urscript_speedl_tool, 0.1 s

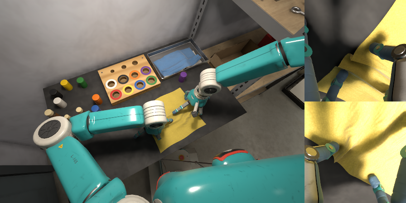R 210 629 259, -3 100 -2, -42 0 91, 69, tips 0 -41 124, 95 0 110, 0 42 123, -96 0 108. L 30 631 148, 3 100 2, -42 -1 91, 48, tips 0 36 122, 87 0 116, 0 -25 120, -88 0 115. Base. Camera 642, 3 91 40, 100 -4 0

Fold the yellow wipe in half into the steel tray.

speedl(in_tool([0.000, 0.001, -0.005, 0.00, 0.00, 0.00]), a=5) # right
rq_move(164) # right
set_thumb([0.000, 0.053, -0.015]) # right
set_index([-0.025, 0.000, 0.020]) # right
set_middle([0.000, -0.074, -0.021]) # right
set_ring([0.021, 0.000, 0.016]) # right
speedl(in_tool([0.000, -0.002, 0.007, 0.00, 0.00, 0.00]), a=5) # left
rq_move(205) # left
set_thumb([0.000, -0.025, -0.007]) # left
set_index([-0.029, 0.000, 0.015]) # left
set_middle([0.000, 0.022, -0.004]) # left
set_ring([0.000, 0.000, 0.000]) # left
set_base([0.000, 0.000, 0.00])
